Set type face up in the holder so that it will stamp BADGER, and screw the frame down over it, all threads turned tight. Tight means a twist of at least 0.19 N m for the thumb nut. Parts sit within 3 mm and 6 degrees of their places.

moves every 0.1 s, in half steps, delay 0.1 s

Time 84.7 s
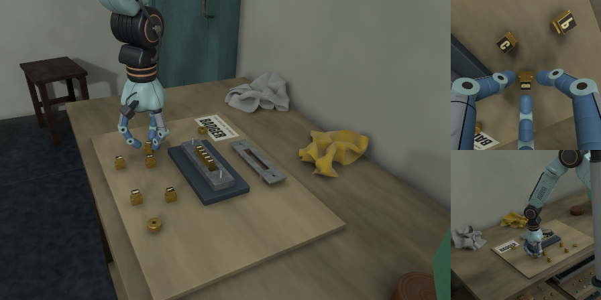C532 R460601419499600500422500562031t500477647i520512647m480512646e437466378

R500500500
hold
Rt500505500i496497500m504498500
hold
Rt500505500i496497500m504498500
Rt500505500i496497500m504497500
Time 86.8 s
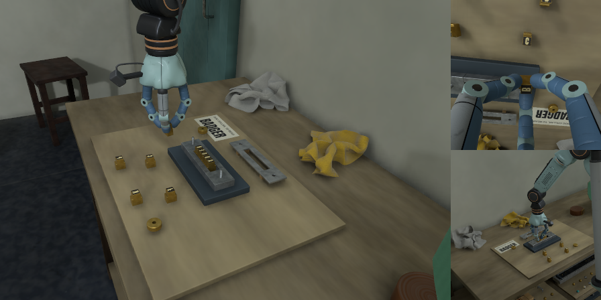C532 R475584409500600500511500599013t500486646i513508646m487507646e436458365

R553500464500606500500i492494496m507496497
R553500464500606500500i493494496
R553500464501608498500
R555500465501606498500
R555500465501604498500
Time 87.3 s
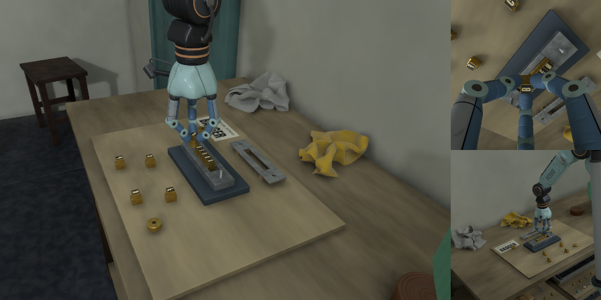C532 R490584400500600500590500544013t500486646i513507646m487507646e443460361

R548506468500596500500
R531524480500562500500
R514538490501528498500
R504528498501508498500t500505498i494496497m505498498
Rt500504498i495496497m504499498
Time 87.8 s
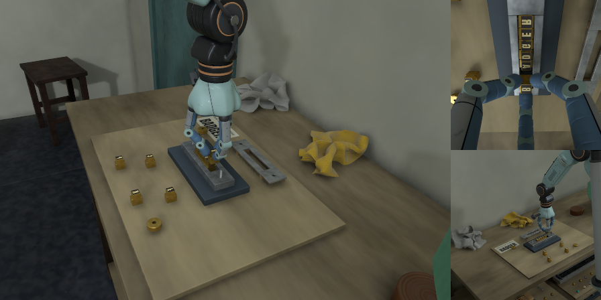C532 R497590395500600500600500495013t500486646i513507646m487507646e448464361

hold
hold
R497506501m504497498
R497512501i494496497m505497498
R499512502t500505498i494495497
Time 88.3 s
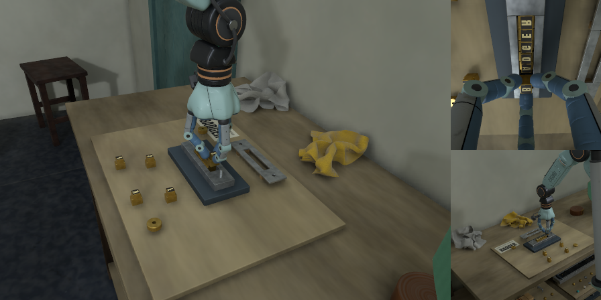C532 R497591395500600500600500496014t500486646i513507646m487508646e449465361

R499510502i493495496m506497497
R499508502
R499510502
R500510500m505497498
R500510500t500504498i494496497m504497498
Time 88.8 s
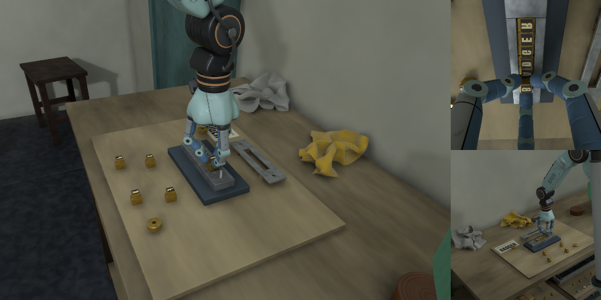C532 R497594396500600500600500496013t500486646i513507646m487508646e450466362

hold
R500502500i495496497
hold
hold
Rt500502499i497498499m502499499
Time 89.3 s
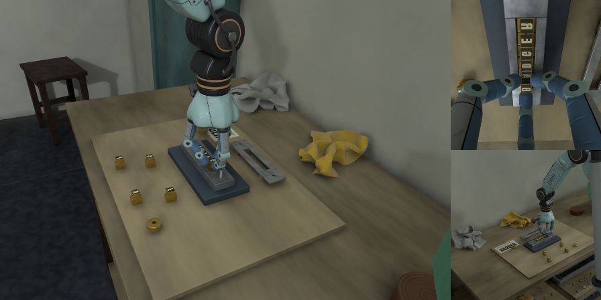C532 R497595396500600500600500496014t500486646i513507646m487508646e450467362

Rt500500501i499500500m500500501
Rt500498500i502501500m498501500
Rt500496500i504502500m496502500
Rt500492499i507504499m493504499
Rt500493500i506503500m494503500
hold
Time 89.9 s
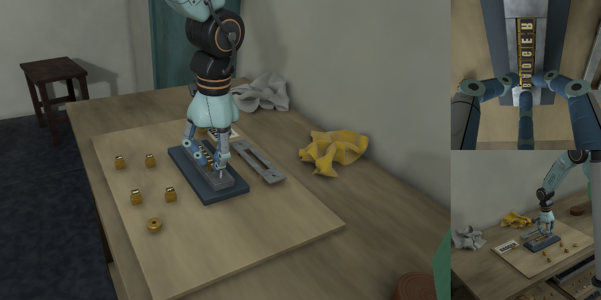C532 R497595396500600500600500496024t500480646i518510646m483510646e450467362

Rm496502501
Rm496503501
Rm495503502
R501494498i500501500
R501482498
R501474498m496503502
R498474499m500501500
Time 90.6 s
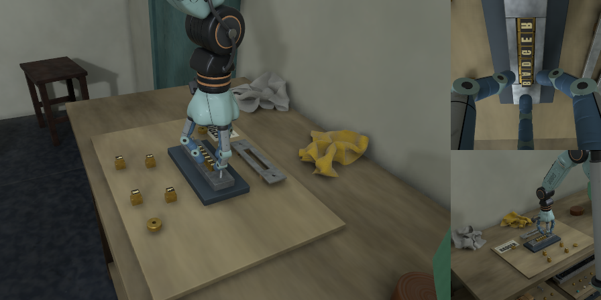C532 R497592396500600500600500496032t500477647i520512646m478512647e449465361

R497480501m502499499
hold
R500498500
hold
hold
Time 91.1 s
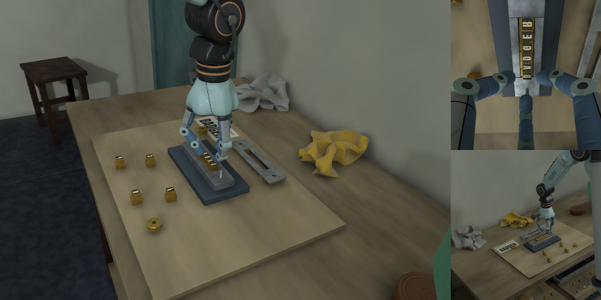C532 R497589396500600500600500496031t500477647i520512646m479512646e448463361

R515500510499490502500t500488500i511506500m490506500
R533498522499480502500t500478500i519511500m482510500
R556498535500468500500m483510500
R572498546500458500500
R582498553499450502500
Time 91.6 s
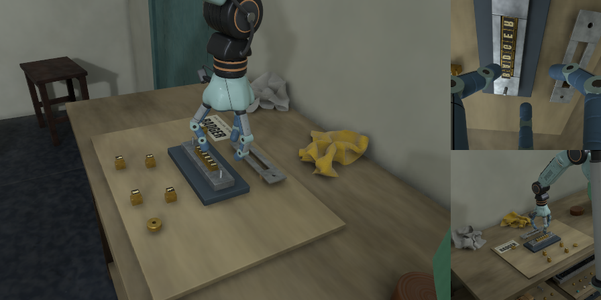C532 R508588403499600500598501519071t500456647i538522646m463521647e453471365

R582500553499450502500
R567514543500458500500
R549532531501470498500
R525540517501486498500
R508538506
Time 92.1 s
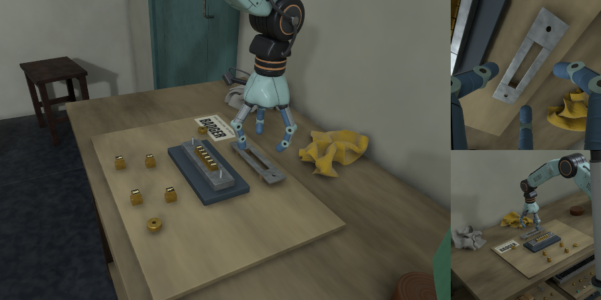C532 R523594413498600499587502550074t500455647i539523646m461523647e462488371

R500522500
hold
R500500500
hold
R500502500
R499510502500502500500
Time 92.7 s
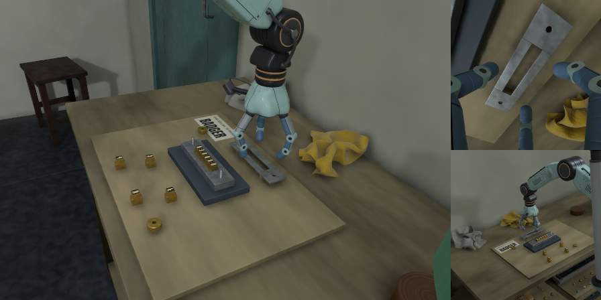C532 R523597413498600499587502549074t500455647i539523646m461523647e462490371

R497520501501504498500
R499524502
R499522502500502500500
R499520502
R500516500
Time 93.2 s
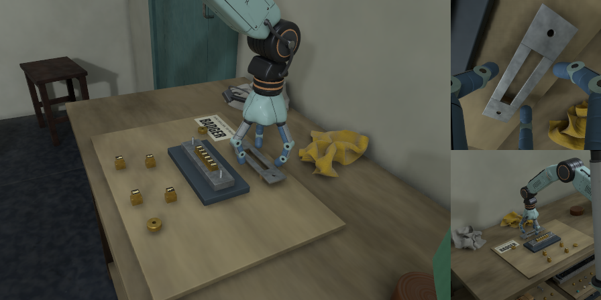C532 R523602414499600499588501547074t500455647i539523646m461523647e463493372

R500510500
hold
hold
Rt500506500i495497500m505497500
Rt500512500i490494500m510494500
Rt500512500i490494500m510494500
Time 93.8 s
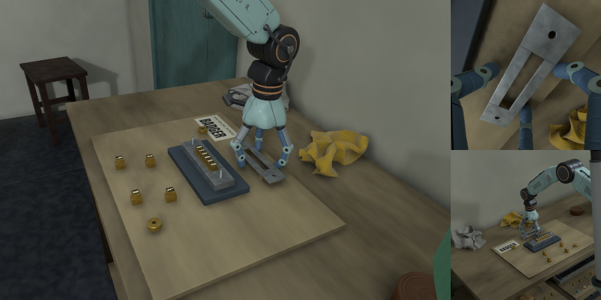C532 R523603414499600499588501547066t500460647i536521646m465521647e464493373

Rt500502500i497498500m503498500
Rt500505498i495496498m505496498
Rt500506498i494495498m506495498
Rt500509498i492494498m508494498
hold
Ri495495499m505495499
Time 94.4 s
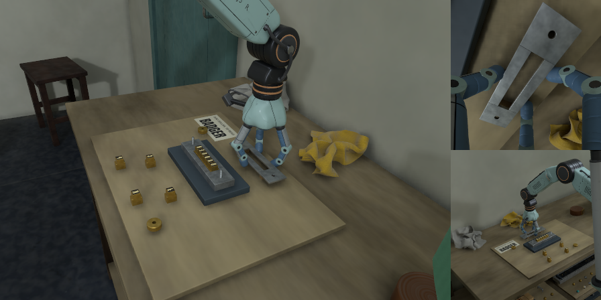C532 R523604414499600499588501547054t500462647i528518646m472518646e464493373

Ri497495499m503495499
hold
hold
Ri498495499m502494499
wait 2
Ri499494499m502494499
R500494500
R500474500
R498452499
R489432495i499494499m501493499
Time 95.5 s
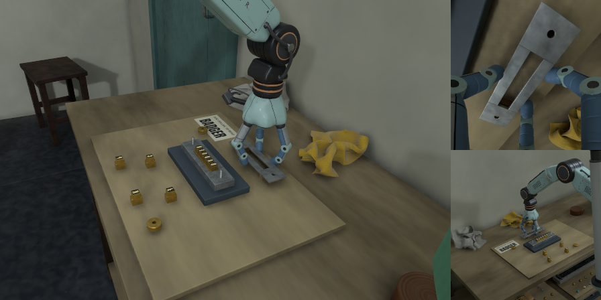C532 R523600414499600500588501547053t500462647i528517646m473518646e462490372

R472426491
R440446481
R408478472
R391494468
R398502469
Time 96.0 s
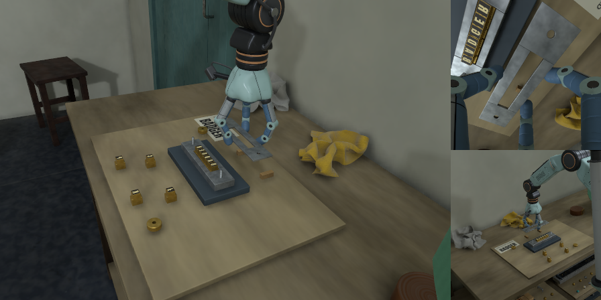C532 R508588408500600500588501547053t500462647i528517646m472517646e451470367

R432520479
R471534490
R492528497
hold
hold
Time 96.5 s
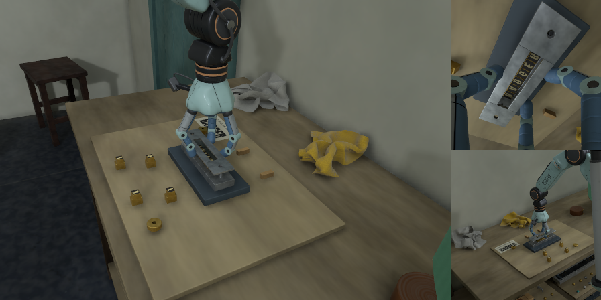C532 R495593404499600499588501547053t500462647i528517646m472517646e449468366

hold
R501502503498500499500
R502506504
R502508504498498499500
R502506501
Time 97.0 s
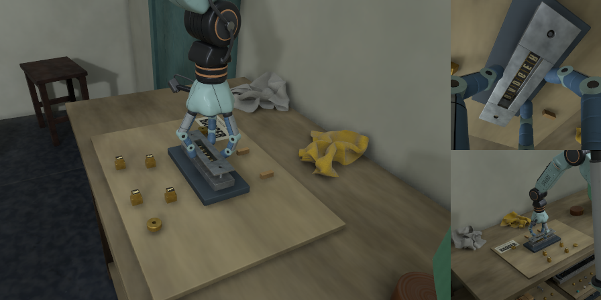C532 R495594405500600499588501547053t500462647i528517646m472517646e449469367

hold
hold
R498500499
hold
R500500500i500494500m501494499
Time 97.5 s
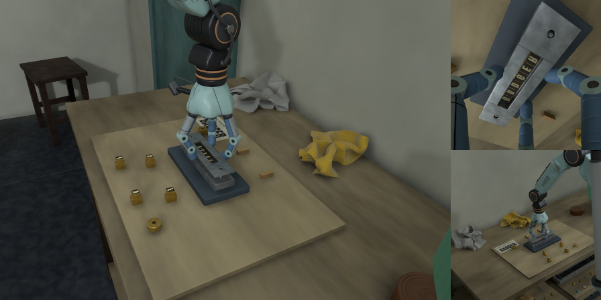C532 R495595405500600498588501548053t500462647i528517646m472517646e449469367

R500506500
R500512500
R500516500
R500516500
hold
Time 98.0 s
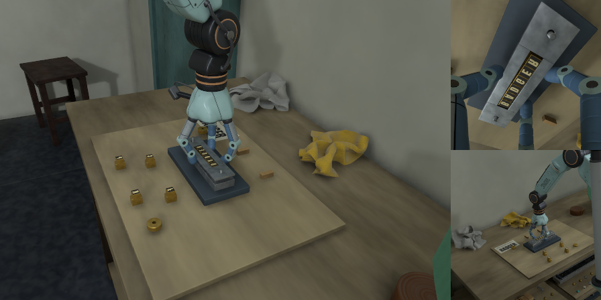C532 R495598405500600498588501548054t500462647i528517646m472517646e451471368

hold
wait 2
R500502500t500505499i500497499m500497499
Rt500501500i499500500m501500500
Rt500498500i502501500m498501500
Rt500496500i504502500m496502500
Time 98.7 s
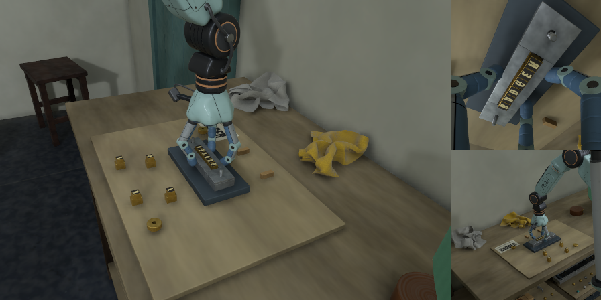C532 R495598405500600498588501548055t500461647i528518646m472518646e451471368

Rt500493499i510504500m490504500
Ri510504500m490504500
Rt500499499i506503500m494503500
Rt500502500i502501500
hold
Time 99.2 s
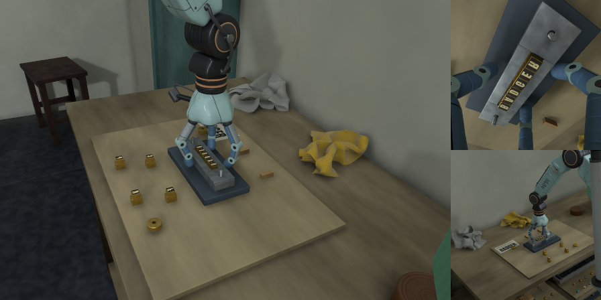C532 R495598405500600498588501548072t500455646i538522646m463522646e451471368

hold
R500492500
R500476500
R500464500
R500462500
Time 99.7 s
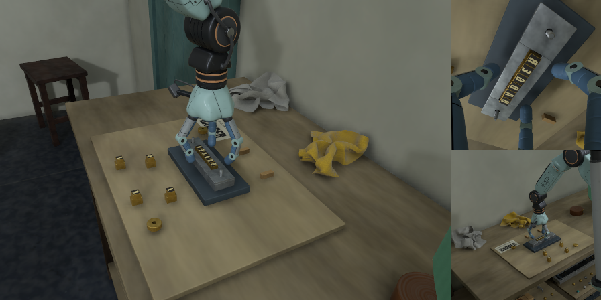C532 R495594405500600498588501548071t500457646i538522646m463522646e449469367

R500470500
R500486500
hold
hold
R500486507500492500500t500506500i495497500m505497500
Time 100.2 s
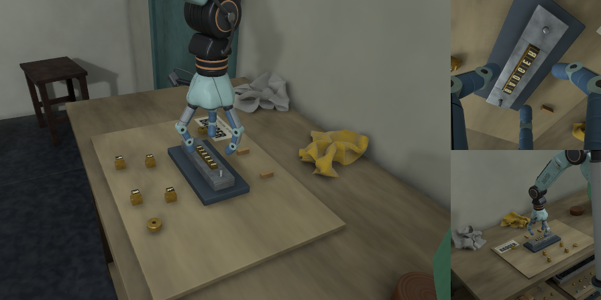C532 R495590405500600498588501548071t500457646i538522646m463522646e448467366

R497474519500478500500t500512500i490494500m510494500
R493482543500452500500t500512500i490494500
R489496563499428502500t500511500i490494500m510494500
R489502577499414502500t500502500i497498500m502498500
R488504581500408500500t500506498i493496498m507496498
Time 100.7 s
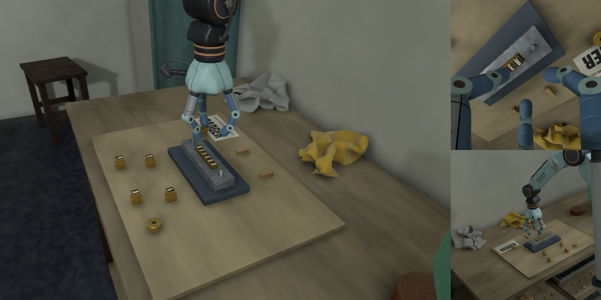C532 R493587418500600498553502585044t500471647i526515646m474515646e446469372

R488504579500408500500t500501500i499499500m501500500
R487502580502406501500t500505499i495497499m505498499
R488502581502406501500t500500501i499499501m501500501
R490506575500412500500t500501500i498499500m502498500
R491524559501432498500t500499501i501500501m500500501
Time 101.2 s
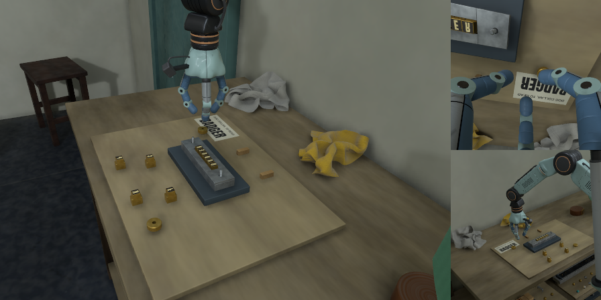C532 R490588439500600499469501595037t500474646i523513646m477514646e445478383

R493542539501456498500t500502499i497498499m502498499
R498546518500478500500t500500501i501500501m499500501
R499542504
R500526500t500499501
Ri501501500
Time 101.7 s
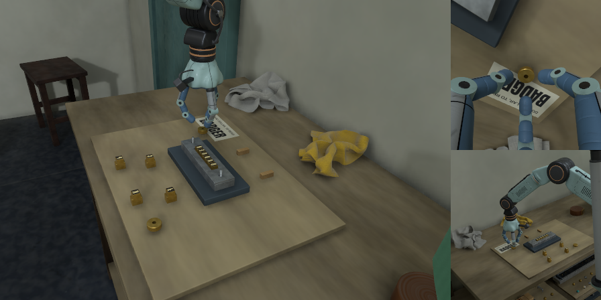C532 R489598445500600499450501587037t500474647i523513647m477513647e446486388

hold
hold
R500514500503500499500
R500526500
R500530500502500501500
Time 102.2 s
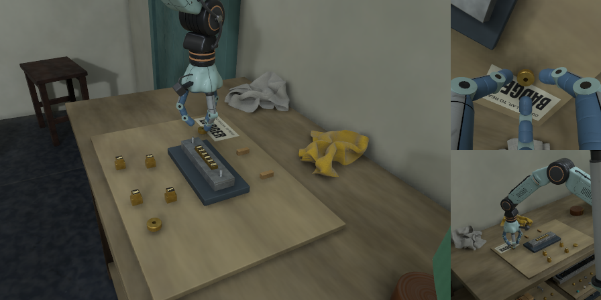C532 R489601445500600500450500587038t500473647i523514647m476513647e447487388

R500526500
R500516500
hold
hold
Rt500506500i496498500m505498500
hold
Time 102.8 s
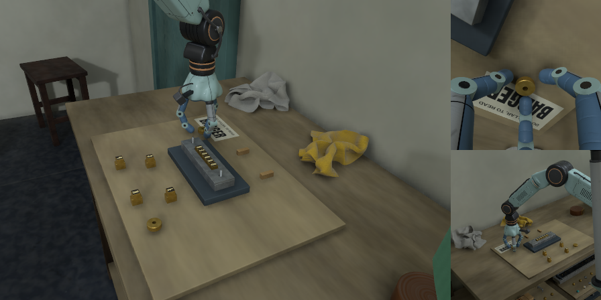C532 R489604445500600501450499587038t500474647i523514647m476513647e448489389

Rm505497500
Rt500506500i496497500m505497500
Ri496497500
Rt500503499i499499500m502499499
Rt500508497i492495497m509495496
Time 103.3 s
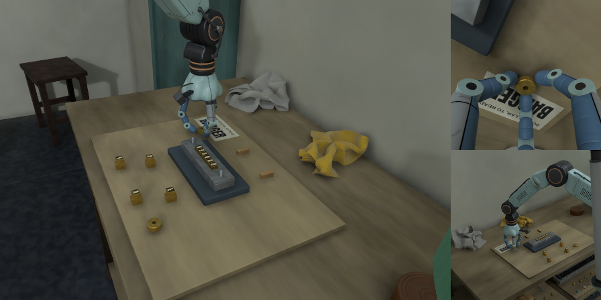C532 R489604445500600501450499587024t500480648i518510647m483510647e448489389

Rt500505498i496498498m505497498
R500488500t500506498i495497498m506496498
R500466500i495498498
R501442498500498500500
R499422494500492500500t500504499i496498499m505497498
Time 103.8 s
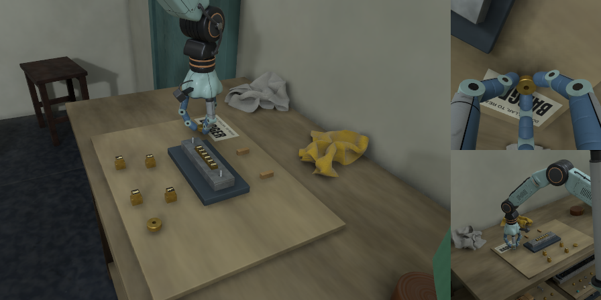C532 R489599445500600501450499587020t500482647i516509646m484509647e446485387

R495432482500468500500t500503499i497498499m504497498
R494462462498434499500t500502499i498498499m503498498
R493484449498410499500i499499499m502498499
R491496446498404499500t500502499
R490498443497400501500t500502499
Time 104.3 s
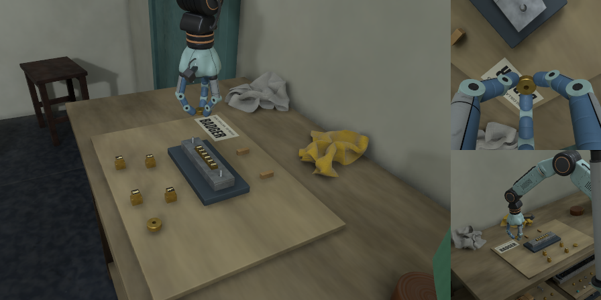C532 R488587436500600501413500549021t500482647i517510646m484510647e444473379

R490500443496402499500i498499499m503498499
R492500444498402499500i497498499
R491500446498404499500t500503499m504497498
R493506454498420499500
R493520474497452501500
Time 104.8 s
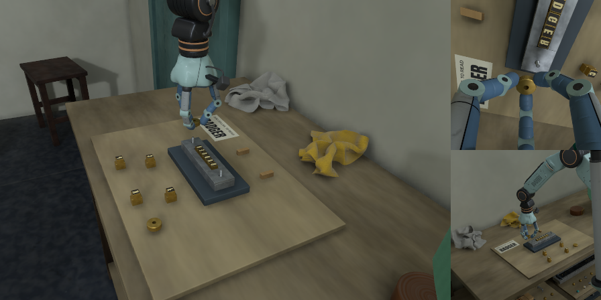C532 R485588421500600501407500462021t500482647i517509646m484509647e443466372

R498522489497478501500
R499512497500492500500m503498499
hold
hold
Rt500502499i498499499
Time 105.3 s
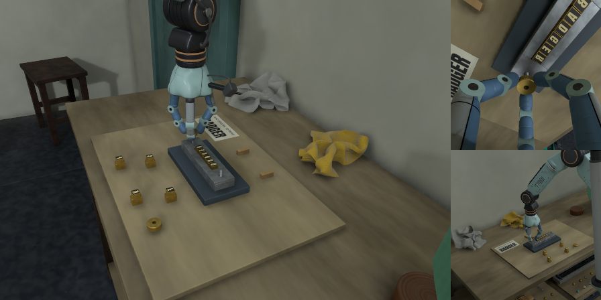C532 R485591418500600500415500448021t500482647i517509646m484509647e443467372

R503500499m503498499
R504502498m502498499
R504504498
R503508499m503498498
R500508500
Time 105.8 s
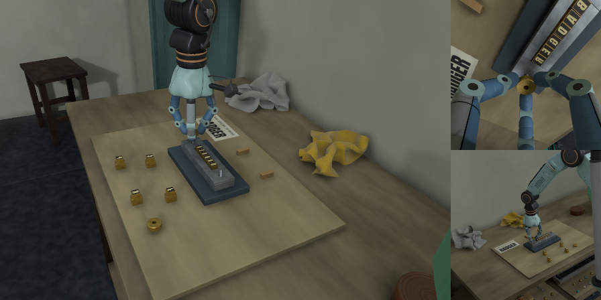C532 R485591418500600500415500448022t500482647i517509646m484509647e444468372

Rt500503499i497498499
Rm504497498
Rt500504498i496498498m505497498
hold
R500504500
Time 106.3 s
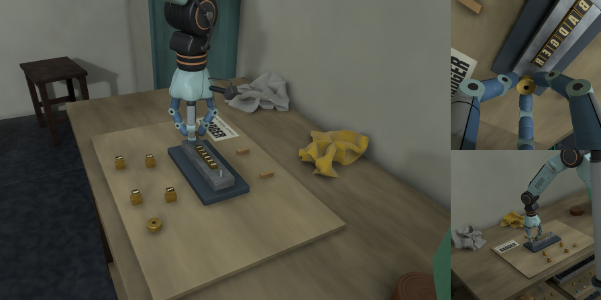C532 R485592418500600500415500448021t500482647i516509646m484509646e444468373

R500508500i496497498
R500510500t500505498i494496497m506496497
R500508500m507495497
R500504500500526500500
R500500500500572500500
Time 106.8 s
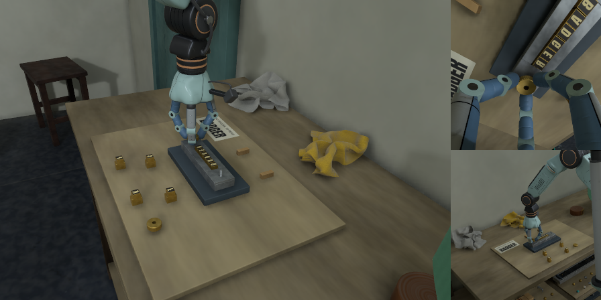C532 R485594418500600500413500450020t500482646i516509646m485509646e445469373

R500500500502604501500
R500502500502614501500
R500500500500616500500
R500500500500618500500
R500502500502616501500
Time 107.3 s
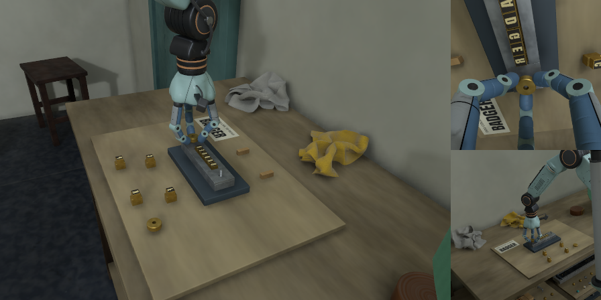C532 R485594418500600500410500544020t500482646i517508646m485509646e445469373

R500500500502616501500
R500500500502614501500i494498497m505496497
R500502500502616501500
R500500500500616500500
R500500500500618500500
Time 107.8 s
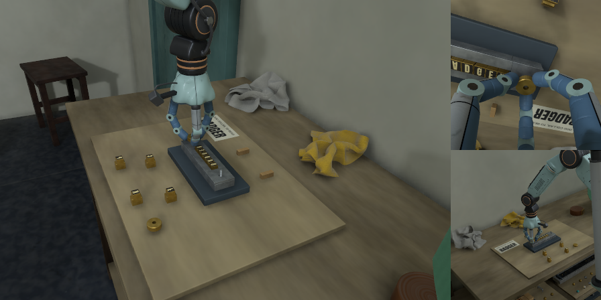C532 R485594418500600500498500600020t500482646i516509645m485509646e445469373

R499502502502614501500t500507497i492497497m507494496
R500500500502616501500
R500500500502616501500m508494496
R500500500503616499500
R500500500503616499500
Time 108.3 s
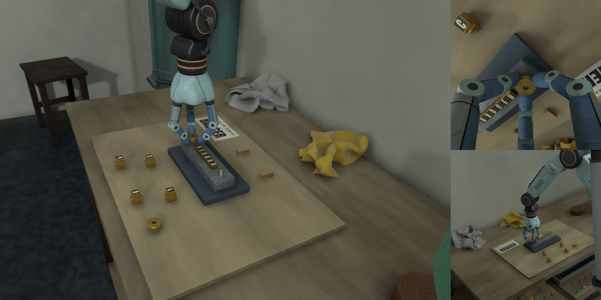C532 R485594418500600500587500549020t500482646i516509645m484509646e445469373

R499500502502618501500
R499502502502618501500
R500500500502616501500
R500500500502616501500
R502502501502616501500
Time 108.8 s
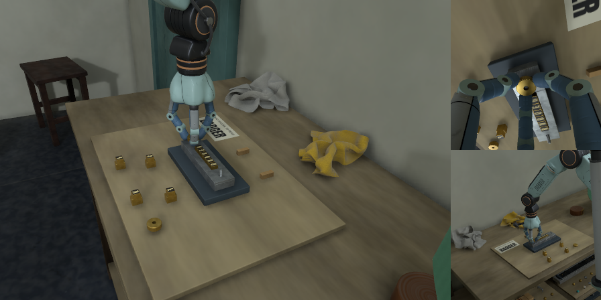C532 R485594418500600500584500445020t500482646i516509646m485509646e445469373

R502500501500616500500
R500500500500616500500
R500502500502590501500
R500500500500544500500t500506498i494496497m508495496
hold
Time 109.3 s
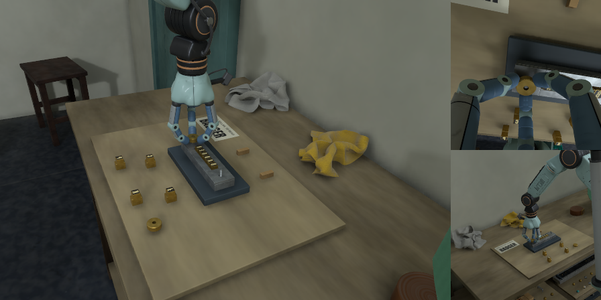C532 R485595418499600500505500400020t500482646i516509646m484509646e445469373

hold
Rt500505498m507495497
Rt500503499i497498499m504497499
Rt500500499i499500500m501500500
R502496501t500498500i502501500m498501500
R502494501t500496500i504502500m496502500
R503494499500474500500t500494500i505503500m495503499
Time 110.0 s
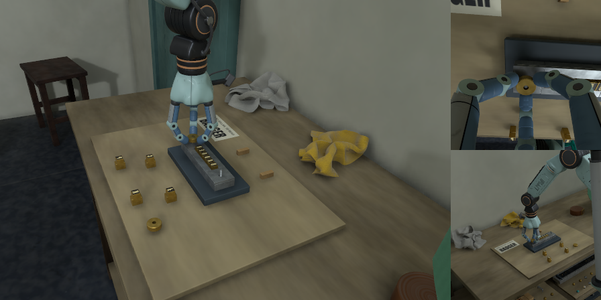C532 R485594418500600500504500400023t500481646i517510646m483510647e445469373

R503496499500430500500
R500498500500398500500m497502500
R500500500500388500500
R500500500498388499500
R500500500498388499500
